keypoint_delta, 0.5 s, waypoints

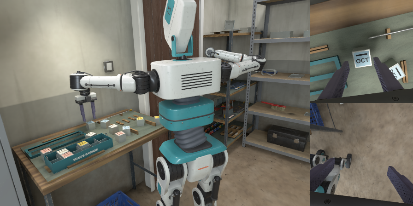R 361 347 1388, 0 100 0, 93 0 37, 128. L -470 473 1279, 1 100 -1, 75 0 66, 59. Base. Camera 566, -2 29 96, 100 6 0

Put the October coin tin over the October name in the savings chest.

R500500499 L501514505497500503499500501 B500500500
